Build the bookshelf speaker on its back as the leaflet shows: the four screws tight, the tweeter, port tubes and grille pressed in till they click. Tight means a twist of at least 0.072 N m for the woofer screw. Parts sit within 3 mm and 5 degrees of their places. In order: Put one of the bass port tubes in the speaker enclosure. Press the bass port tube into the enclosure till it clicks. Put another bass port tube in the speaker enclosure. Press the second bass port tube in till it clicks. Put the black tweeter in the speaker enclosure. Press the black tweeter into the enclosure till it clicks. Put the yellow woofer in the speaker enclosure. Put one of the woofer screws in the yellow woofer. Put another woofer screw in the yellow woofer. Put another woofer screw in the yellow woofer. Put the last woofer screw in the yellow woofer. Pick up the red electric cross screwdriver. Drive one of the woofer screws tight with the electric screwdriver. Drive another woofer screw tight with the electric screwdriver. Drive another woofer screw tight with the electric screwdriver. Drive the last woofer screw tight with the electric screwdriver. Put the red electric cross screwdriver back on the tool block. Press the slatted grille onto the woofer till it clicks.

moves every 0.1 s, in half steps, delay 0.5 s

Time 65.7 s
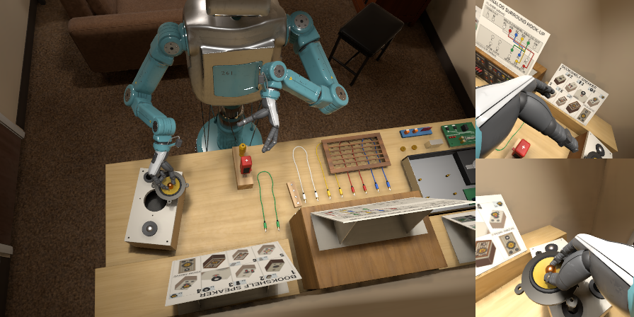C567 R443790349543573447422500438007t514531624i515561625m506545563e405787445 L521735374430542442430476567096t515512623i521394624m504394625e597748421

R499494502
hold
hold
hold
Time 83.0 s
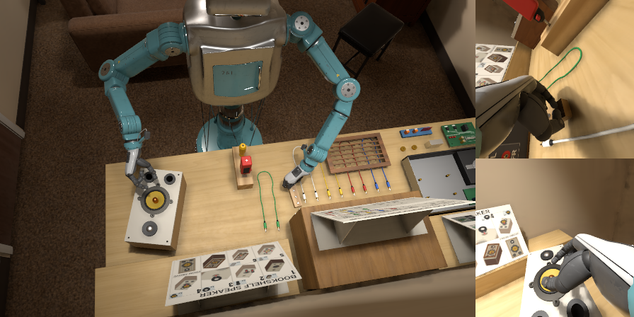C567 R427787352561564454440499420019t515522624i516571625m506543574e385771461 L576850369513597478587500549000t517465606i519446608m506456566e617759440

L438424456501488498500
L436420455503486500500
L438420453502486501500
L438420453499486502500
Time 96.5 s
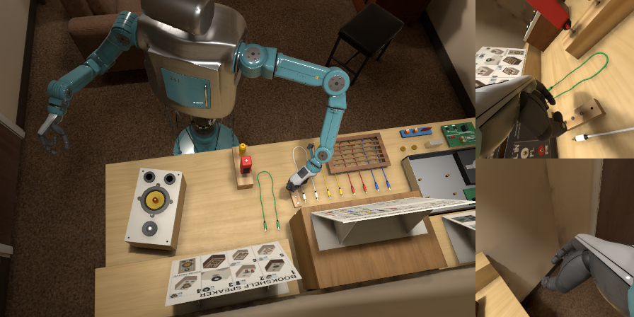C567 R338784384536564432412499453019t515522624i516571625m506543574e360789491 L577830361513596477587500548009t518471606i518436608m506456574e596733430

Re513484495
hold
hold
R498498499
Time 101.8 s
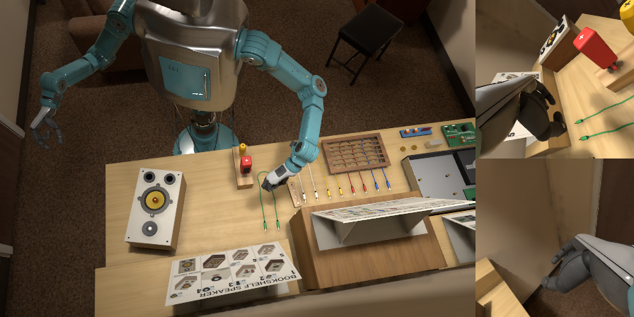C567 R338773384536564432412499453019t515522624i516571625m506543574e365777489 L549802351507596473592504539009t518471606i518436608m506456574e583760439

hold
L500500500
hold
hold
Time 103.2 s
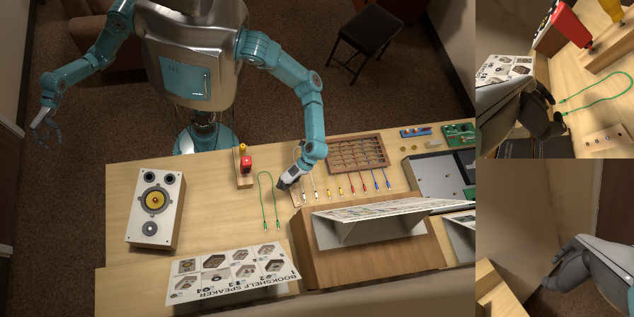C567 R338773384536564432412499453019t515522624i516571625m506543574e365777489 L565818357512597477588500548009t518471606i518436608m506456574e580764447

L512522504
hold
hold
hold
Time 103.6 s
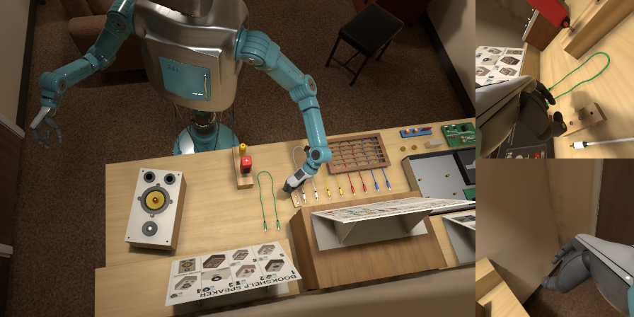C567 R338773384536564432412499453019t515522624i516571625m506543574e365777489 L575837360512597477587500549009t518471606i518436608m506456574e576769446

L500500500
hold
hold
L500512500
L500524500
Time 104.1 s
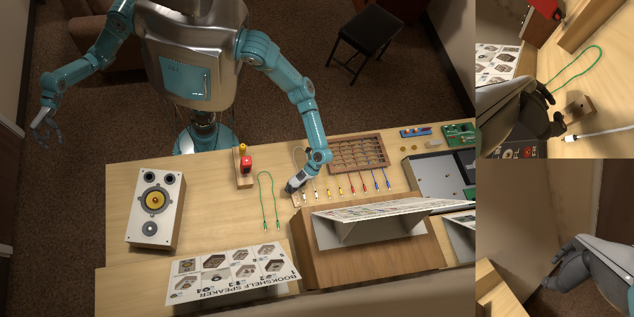C567 R338773384536564432412499453019t515522624i516571625m506543574e365777489 L577841361513597477587500549009t518471606i518436608m506456574e574770444

L499536502
L499542502502502501500
L499536502
L500526500
L500514500
hold
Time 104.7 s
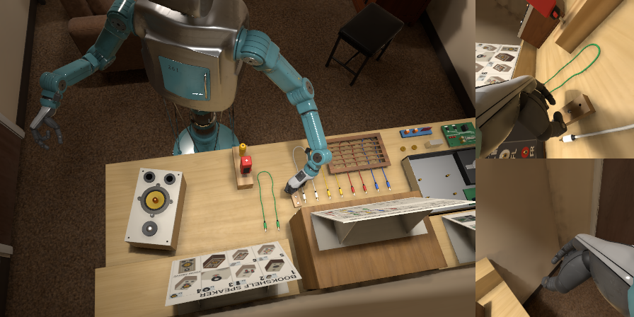C567 R338773384536564432412499453019t515522624i516571625m506543574e365777489 L577844361513596477587500549009t518471606i518436608m506456574e573772443

hold
Lt500497500i500502501
Lt500495500i500504501
hold
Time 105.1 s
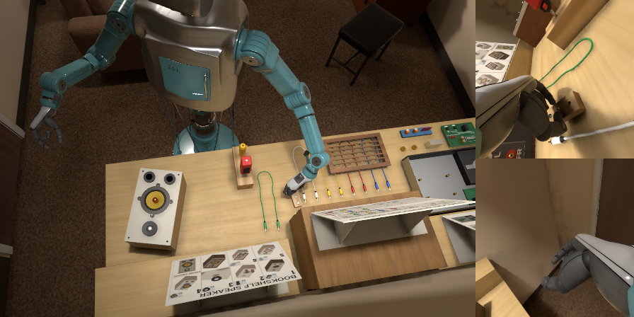C567 R338773384536564432412499453019t515522624i516571625m506543574e365777489 L577850361512597478588500548009t518471606i518436608m506456574e571773440

Li500505500
Lt500498500i501505500
Li501505500
Lt500501500i501504501
Lt500503500i500504501
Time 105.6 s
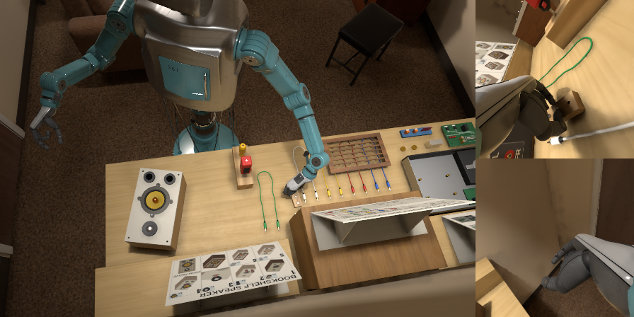C567 R338773384536564432412499453019t515522624i516571625m506543574e365777489 L577851361512597477588500548005t518468607i518439608m506456574e570773439

Li500504500
Lt500499499i500501499
Lt500495498i500502498m500500498
Lm500500497
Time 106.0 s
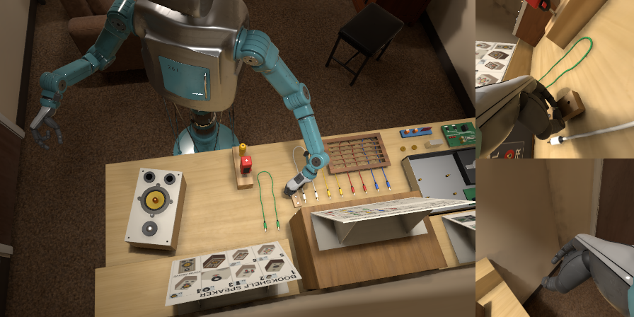C567 R338773384536564432412499453019t515522624i516571625m506543574e365777489 L577851361512597477588500548000t518465607i519443607m506456574e570773439

Lm500500497
Lm500500497
Lm500500497
Lm500500497
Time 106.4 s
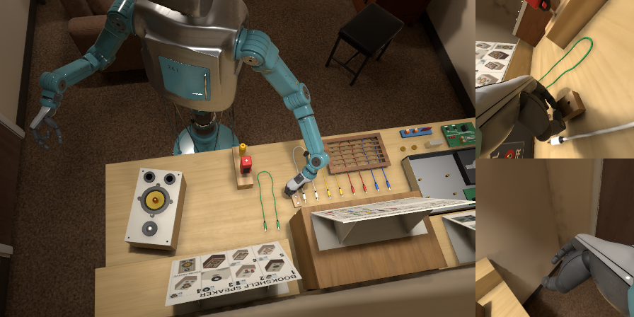C567 R338773384536564432412499453019t515522624i516571625m506543574e365777489 L577851361512597478588500548000t518467606i519447607m506456574e570773439

hold
Lm500500497
L500498500
L500490500
L500480500t500498500m500499498
L498474499t500499500i500502499m500500499
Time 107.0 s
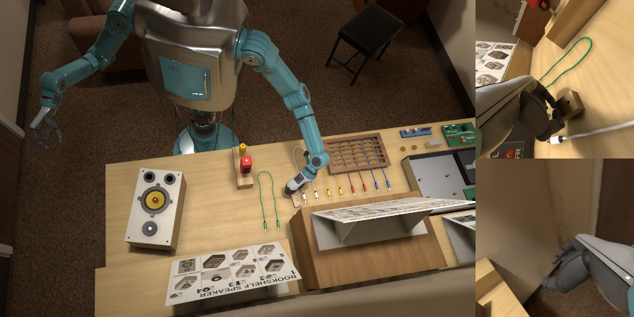C567 R338773384536564432412499453019t515522624i516571625m506543574e365777489 L577851361512597478588500548000t517465606i519446607m507456568e570773439

L485468497m500500501
L462458495500498500500
L436448494t500498499m500500502
R500500500 L415440491500498500500
L408434488500498500500
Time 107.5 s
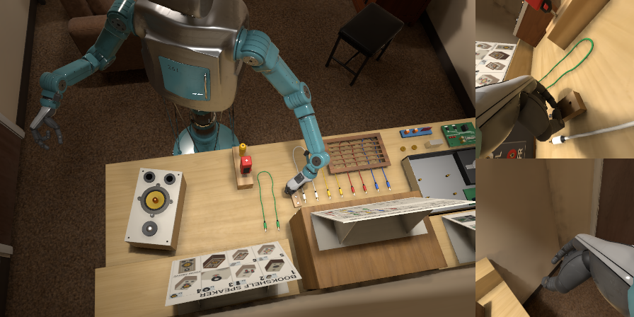C567 R338773384536564432412499453019t515522624i516571625m506543574e365777489 L577849361512597478588500548000t517465606i519446607m507456566e571773441

L406432487499496502500
L405434489
L402434489e485512490
L403432488500498500500
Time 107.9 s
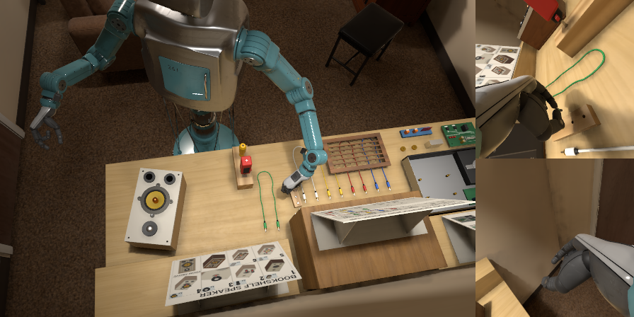C567 R338773384536564432412499453019t515522624i516571625m506543574e365777489 L570840360513597478587500549000t517465606i519446607m507456566e573771446

L403434488502496501500
L405434489
L405434489499498502500
L400440488500498500500e458520448
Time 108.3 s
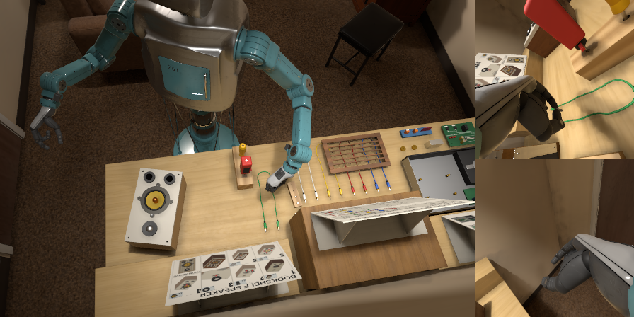C567 R338773384536564432412499453019t515522624i516571625m506543574e365777489 L548825358513597478586500551000t517465606i519446607m507456567e573772448

L396448487500496500500e446524442
L392458487e436524438
L387472486500498503500e427524441
L386482485500498503500
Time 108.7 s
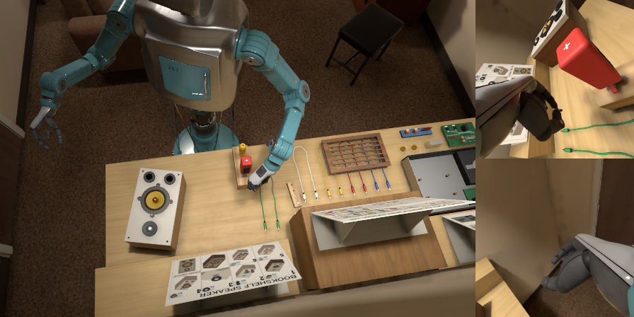C567 R338773384536564432412499453019t515522624i516571625m506543574e365777489 L531813355514597478585500552000t517465606i519446607m507456567e570774442

L384492486500496500500
L384498486500496500500
L383500485
L383500485499498502500
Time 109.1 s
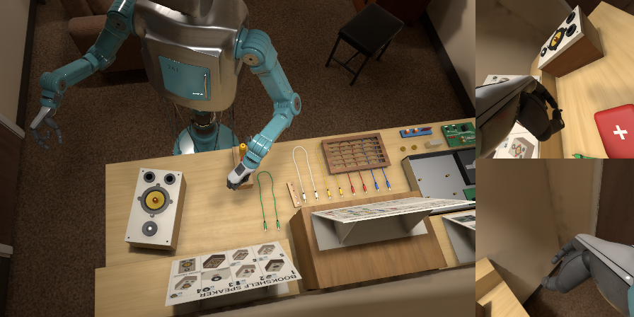C567 R338773384536564432412499453019t515522624i516571625m506543574e365777489 L509802353515597478584499554000t517465606i519446607m507456567e560778431

L382498487499496502500t501497499e413492463
L383498488i501503499e432478451
L384500486499498502500m500500499e445464439
L384502486500498500500t500496498e446454434
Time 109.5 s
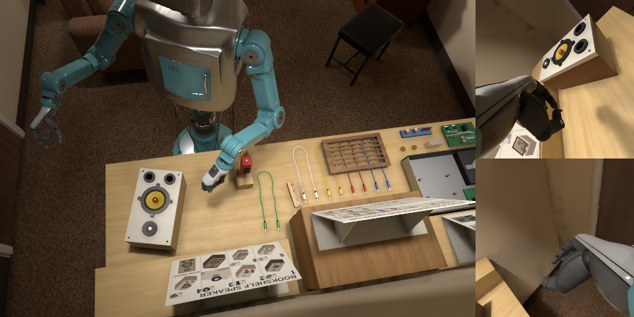C567 R338773384536564432412499453019t515522624i516571625m506543574e365777489 L485799350515597479582499557000t517465606i519446607m507456567e542782420

L386500485500496500500i500504498m500500498e432454447
L384500486499496502500e413460467
L383500488e402460482
L386504488500498503500e409446479
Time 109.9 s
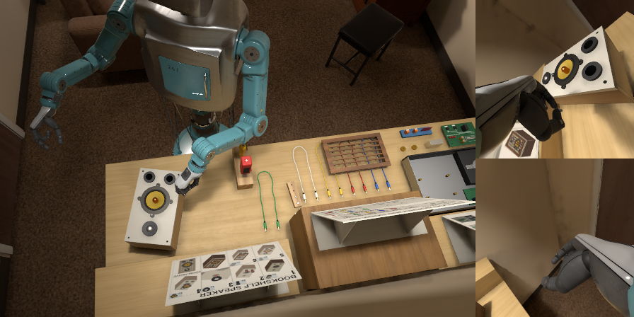C567 R338773384536564432412499453019t515522624i516571625m506543574e365777489 L461799347515597480581500558000t518465606i519446607m507456567e525780411

L393510488e418434474
L419522489499498502500e439440479
L457534494499498502500e467466488
L487532498e491490496
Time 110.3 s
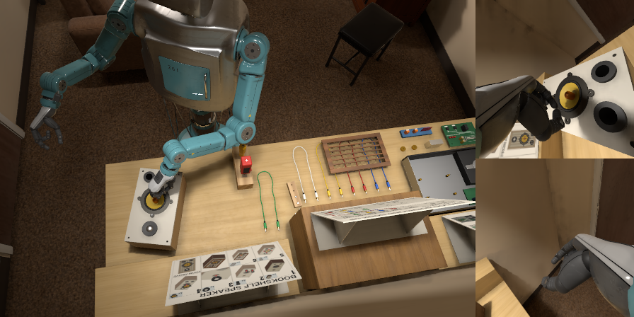C567 R338773383536564432412499453019t515522624i516571625m506543574e365777489 L437799344516597480580499561000t517465607i519446608m507456565e510771400

Le501500498
L500506500t501497499i501503499
Li500502499m500500501
Lm500500502
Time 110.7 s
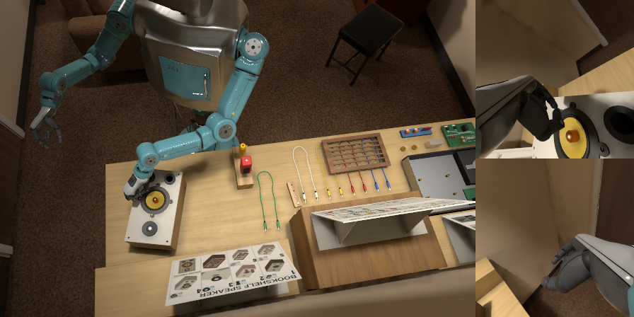C567 R338773383536564432412499453019t515522624i516571625m506543574e365777489 L416801341517596480579499562000t517465607i519446608m507456565e493759396

Li500502499
hold
hold
L499510502
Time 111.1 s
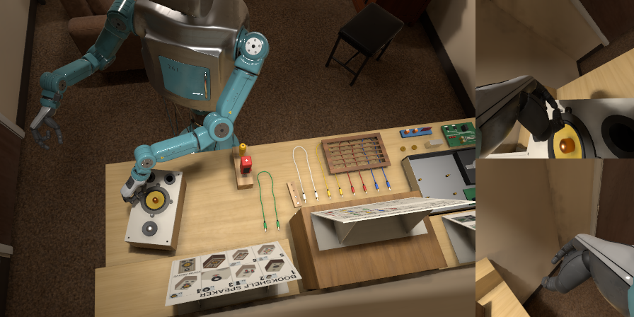C567 R338773383536564432412499453019t515522624i516571625m506543574e365777489 L414805341516597480578500562000t517465607i519446608m507456565e491757395

L498518503e500498497
L498520503e499496494
L500514500e501496496
L500508500e500498497
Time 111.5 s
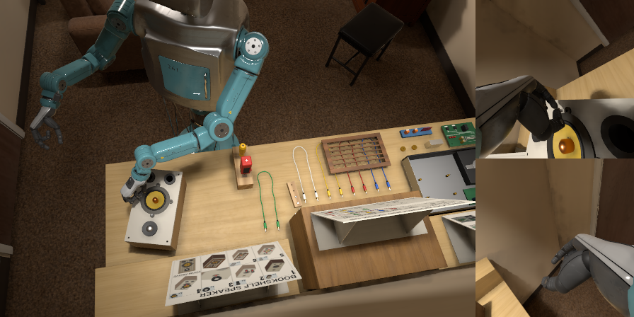C567 R338773384536564432412499453019t515522624i516571625m506543574e365777489 L414805341516597480578500562000t518465607i519446608m507456567e491757395

hold
hold
hold
L500504500
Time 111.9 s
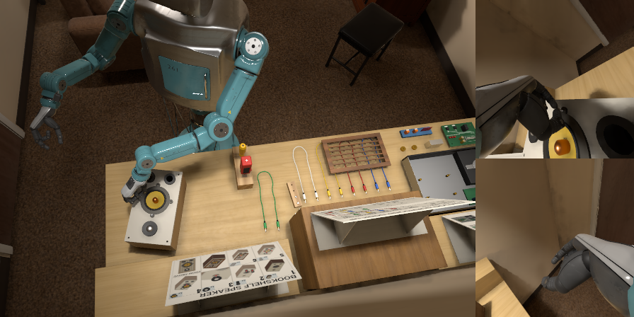C567 R338773384536564432412499453019t515522624i516571625m506543574e365777489 L413808341516597480578500562000t518465607i519446608m507456567e491757395

L502510501
Le501496496
Lt500498499m500500501
hold
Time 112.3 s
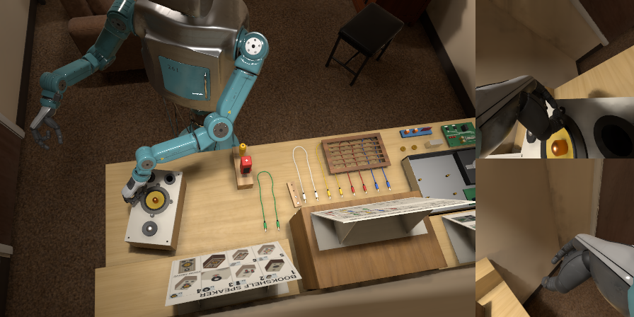C567 R338773384536564432412499453019t515522624i516571625m506543574e365777489 L413809341516597480578500562000t518465607i519446608m507456567e491757395

hold
Lt500499499i500502499
Lt501500500i500501500m500500499
Lt500501500i500499500
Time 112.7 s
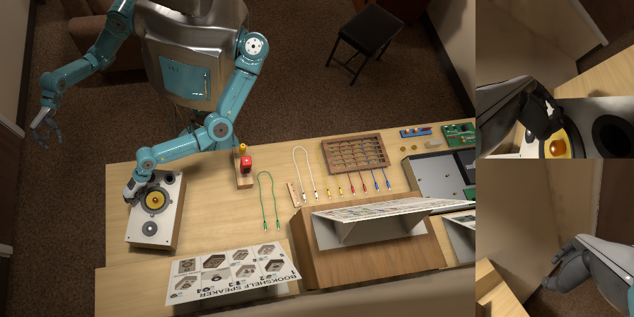C567 R338773383536564432412499453019t515522624i516571625m506543574e365777489 L413810341516597480578500562000t518464607i519446608m507456567e491756394

Lt500502500i500498500
Lt500503500i500497500
L501500498t500504500i500496500
Lt500505501i499493500m500500503
Lt500502500m500500505
Lm499500506
Li500499499
L500490500t499500500m500500503
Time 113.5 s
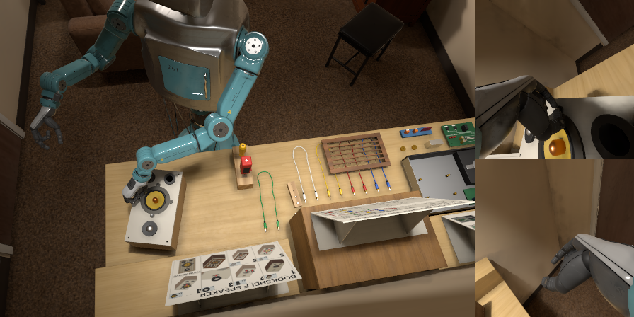C567 R338773384536564432412499453019t515522624i516571625m506543574e365777489 L414811342516597480578500562001t518466606i519444608m507456567e492756394

L500472500e509484484
L522462493t500501500i500499500m500500501e533484472
L558468485t500501500
L589478478501502498500
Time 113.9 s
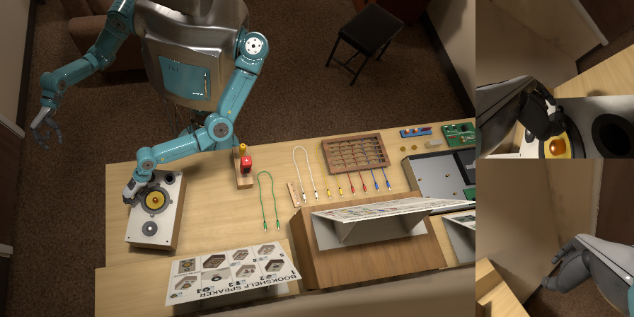C567 R338773384536564432412499453019t515522624i516571625m506543574e365777489 L414811341516597480578500562008t518469607i518437608m507456571e492756394

L603482475501504498500
L609484475502504501500
L612486474502504501500
L612486474e605490491
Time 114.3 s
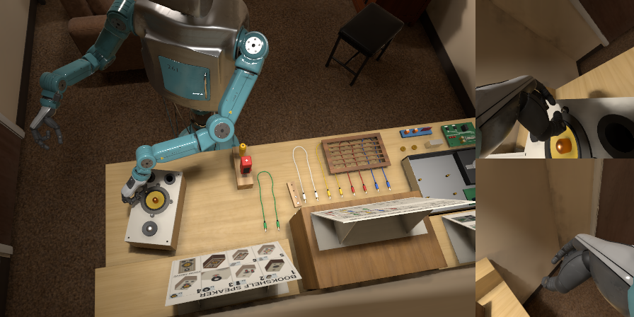C567 R338773384536564432412499453019t515522624i516571625m506543574e365777489 L415806341516597479579500562008t518469607i518437608m507456574e494754391

L612488474501504498500
L612492477
L613498482501504498500
L614506488
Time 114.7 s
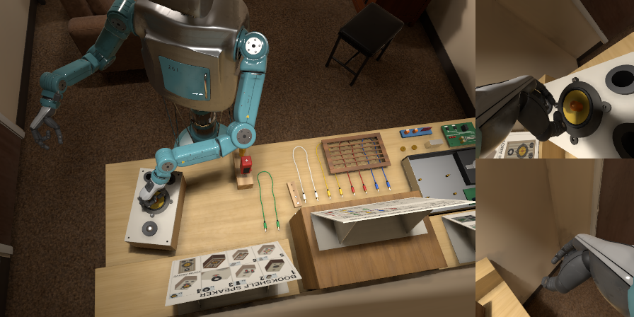C567 R338773384536564432412499453019t515522624i516571625m506543574e365777489 L435802336515597479580500560009t518470607i518436608m506456574e515756387

L615512494500502500500
L613516497500502500500
L613518500500504500500
L613522500
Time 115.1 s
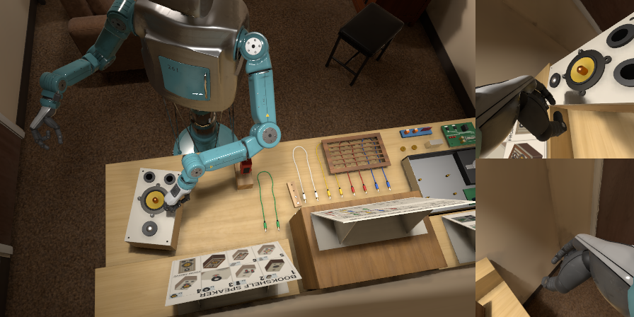C567 R338773383536564432412499453019t515522624i516571625m506543574e365777489 L458799331515597479581500558009t518470607i518436608m506456574e536754386

L613522500502502501500
L612522501500502500500
L614522502501504498500
L611526506
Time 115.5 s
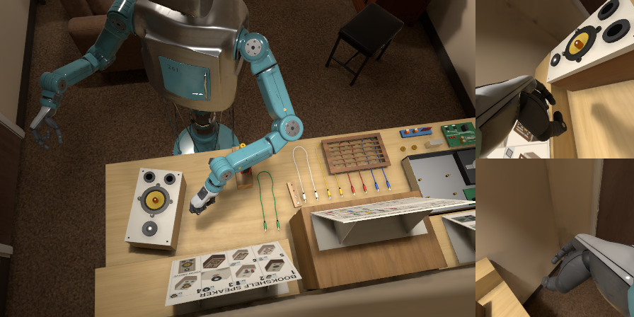C567 R338773384536564432412499453019t515522624i516571625m506543574e365777489 L482801330515597478582500557009t518470607i518436608m506456574e556752392

L610530512500502500500
L607538519500502500500
L605542525500502500500
L600548532500502500500
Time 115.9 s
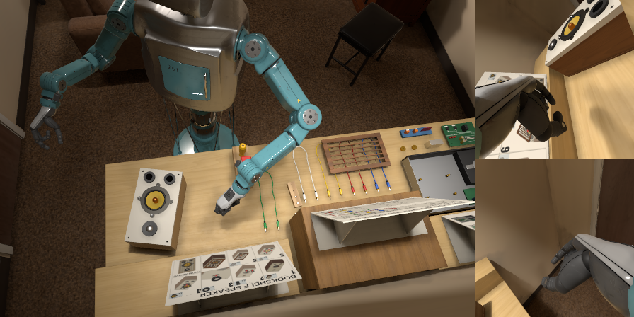C567 R338773384536564432412499453019t515522624i516571625m506543574e365777489 L508806330514597478584500554009t518470607i518436608m506456574e574744403

L595552538500504500500
L591554541
L591554541
L592554543501502498500
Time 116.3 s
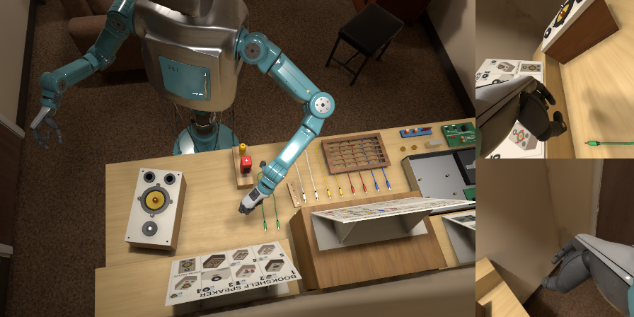C567 R338773384536564432412499453019t515522624i516571625m506543574e365777489 L528812332514597478585500553009t518470607i518436608m506456574e582740409

L592556543500504500500
L589554541500504500500
L584552540
L572542534500502500500
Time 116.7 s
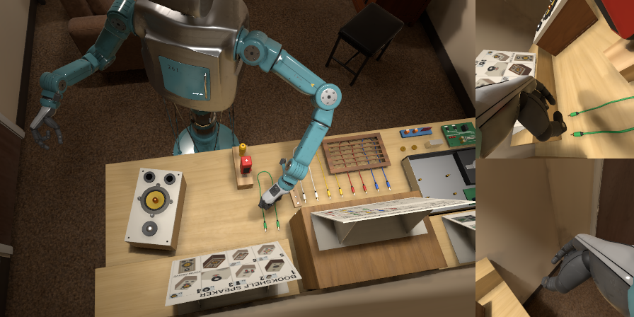C567 R338773384536564432412499453019t515522624i516571625m506543574e365777489 L548822340513597478586500551009t518470607i518436608m506456574e587736416

L553532526
L531520515
L513510506
hold
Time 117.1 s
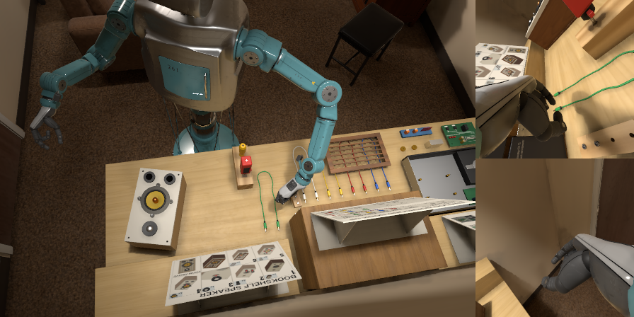C567 R338773384536564432412499453019t515522624i516571625m506543574e365777489 L567833349513597478587500550009t518470607i518436608m506456574e589740423

hold
hold
hold
hold
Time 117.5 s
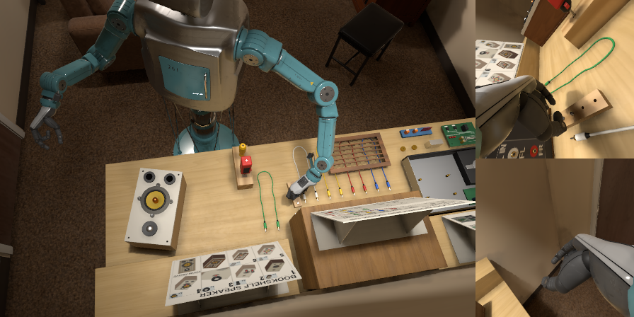C567 R338773384536564432412499453019t515522624i516571625m506543574e365777489 L579840354512597478587500549009t518470607i518436608m506456574e588746426

hold
L501510498
L501524498500502500500
L498538499
L498542499
L498538499500500497500
L500528500
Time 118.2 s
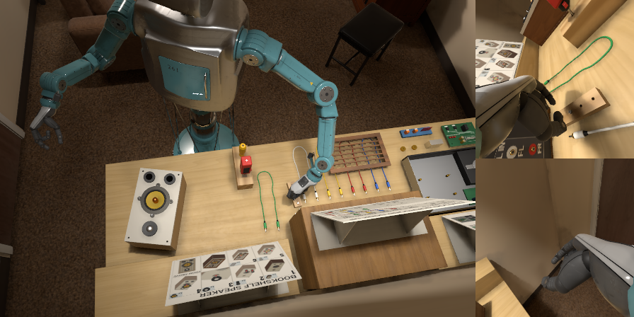C567 R338773384536564432412499453019t515522624i516571625m506543574e365777489 L579841354512597478587500549009t518470607i518436608m506456574e588746426

L500514500
L500506500500500500500
hold
Li499499501
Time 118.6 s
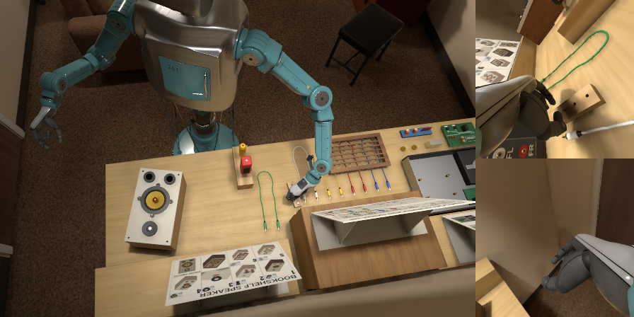C567 R338773384536564432412499453019t515522624i516571625m506543574e365777489 L579847354512597478588500548009t518470607i518436608m506456574e583753425

Lt500497500i500502501
Lt500495500i500504501
hold
Li500505501
